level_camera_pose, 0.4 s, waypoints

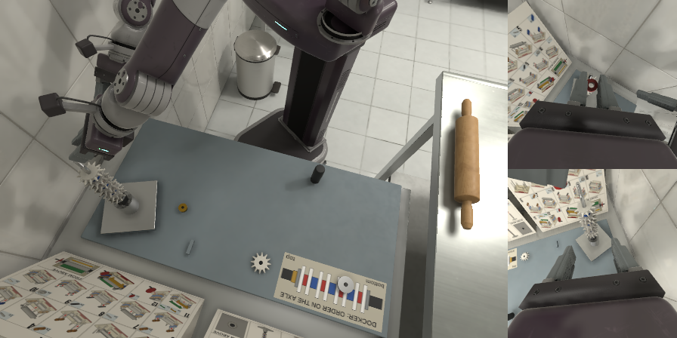R -308 547 387, -31 67 -67, -91 -1 42, 67. L -324 488 269, -74 67 -8, -10 0 99, 22. Base. Camera 849, 1 91 42, 100 -1 0
R423637347469567433409499542067 L419622317426567492490500599022 B500500500

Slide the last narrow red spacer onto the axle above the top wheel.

L413623316426567492490500599019
